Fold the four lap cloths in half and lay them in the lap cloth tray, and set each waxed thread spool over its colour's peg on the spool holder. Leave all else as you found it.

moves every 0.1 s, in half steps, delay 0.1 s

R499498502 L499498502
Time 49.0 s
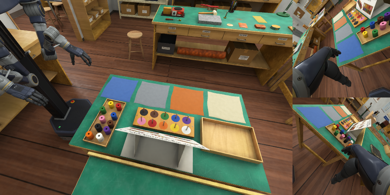C551 R338659372500600500600500495096t515488623i521606624m504606625r487607622l472604602e296663418 L383651450500600500400500505096t515512623i521394624m504394625r487393622l472396602e309652483

B500502498
B502508492
L497500505 B504517485
B505525478
B507532471
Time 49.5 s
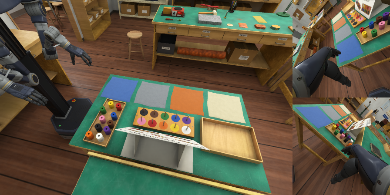C551 R336660374500600501600500491096t515488623i521606624m504606625r487607622l472604602e296663421 L383651451500600501400500509096t515512623i521394624m504394625r487393622l472396602e310652486

B509539464
B511546458
B513551452
B514555448
B515559445
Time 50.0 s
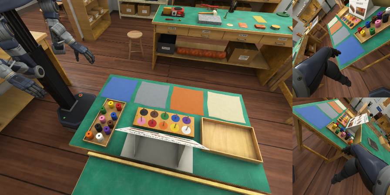C551 R328659393500600500596500474096t515488623i521606624m504606625r487607622l472604602e296663447 L388651460500600500404500526096t515512623i521394624m504394625r487393622l472396602e323652508

B516563442
B516565440
B517566439
B517566438
B517565439
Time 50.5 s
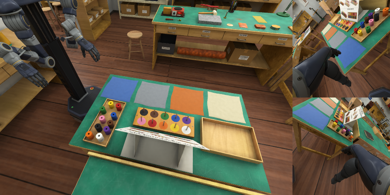C551 R322659416500600500589500454096t515488623i521606624m504606625r487607622l472604602e302663472 L395651469500600500411500546096t515512623i521394624m504394625r487393622l472396602e339652527

R499500502 B516563441
R499500502 B515561444
B514557447
B513552452
B511546457
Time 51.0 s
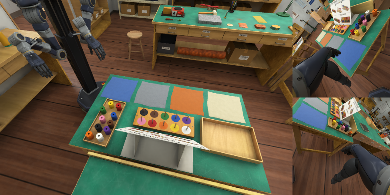C551 R322659440500600500577500436096t515488623i521606624m504606625r487607622l472604602e315663500 L405651476500600500423500564096t515512623i521394624m504394625r487393622l472396602e363652545

B509540463
B508534469
B506526475
B504518483
B502510491
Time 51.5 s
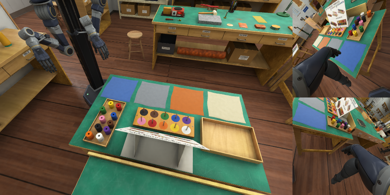C551 R324659454500600500568500426096t515488623i521606624m504606625r487607622l472604602e326663517 L411651479500600500432500574096t515512623i521394624m504394625r487393622l472396602e381652554

hold
hold
hold
hold
hold
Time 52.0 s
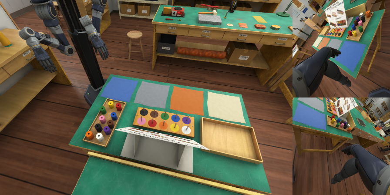C551 R323659454500600500567500426096t515488623i521606624m504606625r487607622l472604602e327663517 L411651479500600500433500574096t515512623i521394624m504394625r487393622l472396602e381652554

hold
B501503497
B503509491
B506516483
B509523475
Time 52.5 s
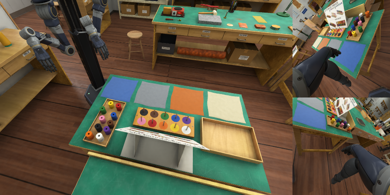C551 R324659456500600500565500424096t515488623i521606624m504606625r487607622l472604602e329663520 L411651478500600500435500576096t515512623i521394624m504394625r487393622l472396602e385652555

B512530468
B514536462
B516541456
B519546450
B521551445
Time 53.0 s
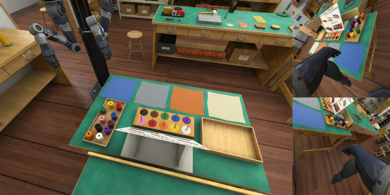C551 R329659469500600500552500415096t515488623i521606624m504606625r487607622l472604602e343663530 L419651477500600500447500585096t515512623i521394624m504394625r487393622l472396602e404652557

B523555441
B524559437
B526561434
B527562432
B527563431
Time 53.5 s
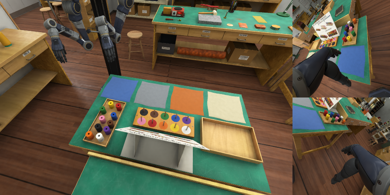C551 R340659487500600500530500405096t515488623i521606624m504606625r487607622l472604602e369663543 L430651473500600500470500595096t515512623i521394624m504394625r487393622l472396602e434652553

B527564431
B527563432
B526562433
B525560435
B524557439
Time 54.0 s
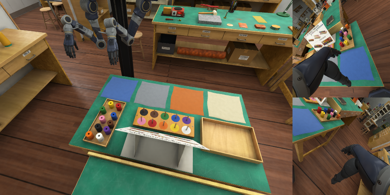C551 R356659502500600500504500400096t515488623i521606624m504606625r487607622l472604602e399663548 L439651465500600500496500600096t515512623i521394624m504394625r487393622l472396602e464652542

B522553443
B520549447
B518544452
B515538458
B513532465
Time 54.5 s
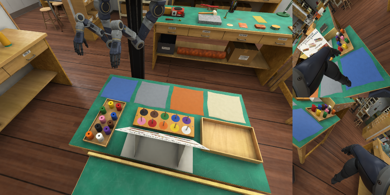C551 R371659510500600500484500401096t515488623i521606624m504606625r487607622l472604602e421663548 L444651457500600500516500599096t515512623i521394624m504394625r487393622l472396602e484652528

B510527472
B507520479
B505513486
hold
hold
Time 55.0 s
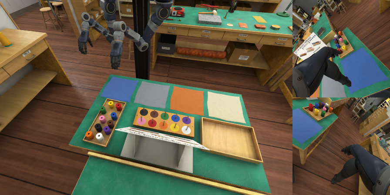C551 R377659513500600500477500403096t515488623i521606624m504606625r487607622l472604602e430663546 L446651454500600500523500597096t515512623i521394624m504394625r487393622l472396602e491652522

hold
hold
hold
hold
R510498490t500506501i500494501m500493500r500493500l500495503 L508502498t500494501i500506501m500507500r500507500l500505503
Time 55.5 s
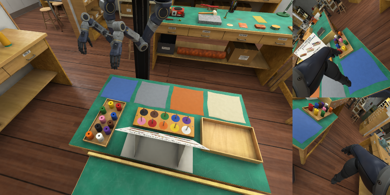C551 R376659513500600500477500403096t515488623i521606624m504606625r487607622l472604602e429663546 L445651455500600500523500597096t515512623i521394624m504394625r487393622l472396602e491652522

R516500481t500512501i500488501m500488500r500488500l500491505 L511504497t500489501i500512501m500512500r500512500l500509505
R523504469498500499500t500512501i500487501m500488500r500488500l500491504 L516508496501500503500t500488501i500513501m500512500r500512500l500509504
R530506457499500497500t500513500i500488500m500488500r500488500l501490504 L520512493t500487500i500512500m500512500r500512500l501510504
R537508448499500497500t500503500i500499500m500499500r500494500l501495502 L525518489501500503500t500497500i500501500m500501500r500506500l501505502
R541512441t500515500i500493500m500496500r500494500l500495502 L528522488t500485500i500507500m500504500r500506500l500505502
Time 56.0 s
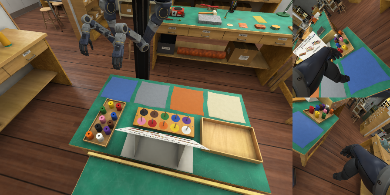C551 R382661502502600500477501403071t515504624i521589626m504591625r488590622l472592608e433663550 L450655453499600501523500597071t515496624i521411626m504409625r488410622l472408608e495655522

R542516439498498499500t500504500i500496500m500495500r500496500l500496501 L528524488500498504500t500496500i500504500m500505500r500504500l500504501
R543518442498498496500t500513500i500493500m500495500 L526528487t500486500i500507500m500505500
R542522443t500497500i500499500l500499500 L525530489501500503500t500502500i500501500l500501500
R541524445498500499500t500497500m500498500 L525530489501500503500t500503500m500501500
R542526448499500497500 L525532489500500504500
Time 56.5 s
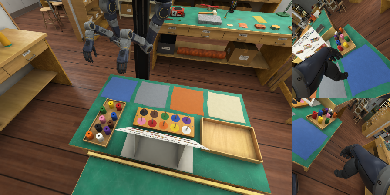C551 R394667486504600500478501402060t515510625i521585626m504587625r488586622l472588609e435662557 L456663449496600501522500597060t515489625i521415626m504413625r488414622l472412609e503658522

R541528450498500496500m500499500 L522536490m500501500
R540528451 L521536491501498503500
R539528453498500499500 L518538492501498503500
R538530455498500496500 L518538492500500504500
R537532457 L519538490
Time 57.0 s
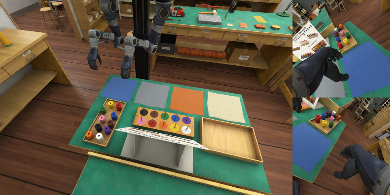C551 R405675471507600499478501402062t515508625i521585626m504586625r488586622l472588609e433662558 L461673446492600502522500598062t515492625i521415626m504414625r488414622l472412609e513661524

R537534459 L517540491501500503500
R539536460499500497500 L514544492501500503500
R538540462498500496500 L516546493501500503500
R535544463 L516550493501500503500
R536548466498500499500 L513554494500500504500
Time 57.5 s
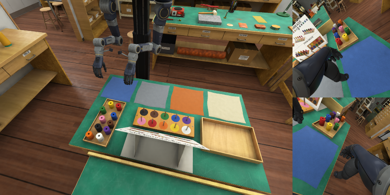C551 R414685461510600498478501402062t515508625i521585626m504586625r488586622l472588609e431662558 L465685443490600503522499598062t515492625i521415626m504414625r488414622l472412609e520663525

R534552469499500497500 L510554494
R528546475 L509548496
R523538481497500498500 L506538497499498502500
R517526487 L505526499
R510516494 L504516500
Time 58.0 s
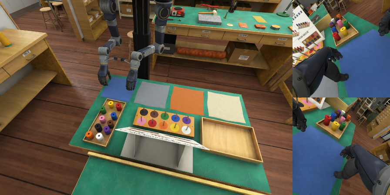C551 R422699453511599497478500402062t515508625i521585626m504586625r488586622l472588609e429663556 L467698441488599502521500598062t515492625i521415626m504414625r488414622l472412609e528663526

R504506498500500500500 L502508501
hold
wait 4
R501498503 L501498503
hold
R501498503 L501498503
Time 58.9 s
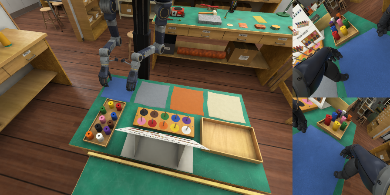C551 R423699452511599497478500402062t515508625i521585626m504586625r488586622l472588609e429663556 L468699441488599502521500598062t515492625i521415626m504414625r488414622l472412609e528663526

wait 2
R501502503 L501502503
R501506503 L501506503
R501510503 L501510503
R502512501 L501512503
R500514500497500501500 L501514503499502502500
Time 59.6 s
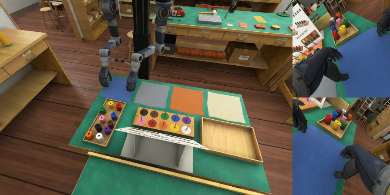C551 R423701453511599498478500402062t515508625i521585626m504586625r488586622l472588609e429663556 L468701442488599502521500598062t515492625i521415626m504414625r488414622l472412609e529663526

R499518502 L499518502497502501500
R501520503 L500520500
R501518503497500501500 L499518502
R501516503 L501516503
R501512503 L501512503497500501500
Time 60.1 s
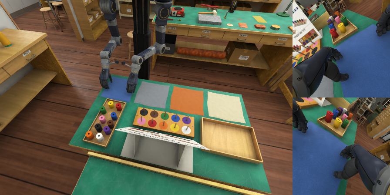C551 R423706452511599496478498402062t515508625i521585626m504586625r488586622l472588609e430662558 L467706442488599501522501598062t515492625i521415626m504414625r488414622l472412609e530663527

R500506500 L502508501
R500504500 L502504501
hold
hold
Rt500504500i500498500m500499500r500494500l500494500 Lt500496500i500502500m500501500r500506500l500505500
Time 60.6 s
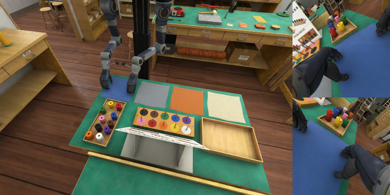C551 R422708452511599495478498402062t515508625i521585626m504585625r488586622l472588609e430662558 L467707442488599500522503597062t515492625i521415626m504414625r488414622l472412609e531663527

R501504503t501514499i500493500m500496500 Lt501486499i500507500m500504500
Rt501524497i500489499m500494499 Lt501476497i500512499m500507499l500504500
Rt501525497i500489499m500492499r500497500l500498500 Lt501475496i500512499m500508499r500503500l500503500
Rt501515498i500492499m500491499r500494500l500494500 Lt500486498i500508499m500510499r500506500l500507500
Rt499485502i500506501m500498501r500502500l500502500 Lt499515502i500494501m500502501r500499500l500499500
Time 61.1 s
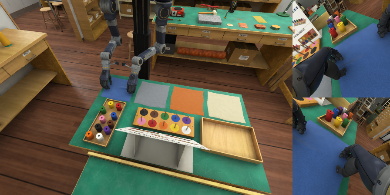C551 R422708452511599495478497402030t516531622i521572625m504581624r488578622l472580609e430662558 L467708441488599500522503597029t516468621i521428625m504419625r488422622l472420609e531663527

Rt499479503i500511501m500502501r500506500l500506500 L501502505t499523503i500488501m500498501r500495500l500496500
Rm500504501 Lt499521502m500496501r500493500l501495500
Rt499488500 Lt500513500m500496500l500496500
Rt499489500m500503501 Lt500511500m500496500
R500500500500500500500t499489500 L500500500500500500500
